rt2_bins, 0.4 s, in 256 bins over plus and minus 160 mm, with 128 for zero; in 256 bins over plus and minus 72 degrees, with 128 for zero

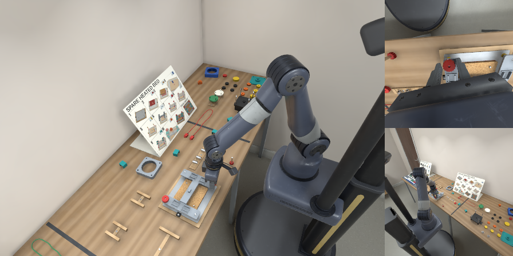R 356 257 880, 1 1 -100, -23 97 1, 37. Base. Camera 110 768 1753, 39 -60 -70, -87 -49 -6

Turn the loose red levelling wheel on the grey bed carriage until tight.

0 128 128 128 128 128 213 170 128 128 128
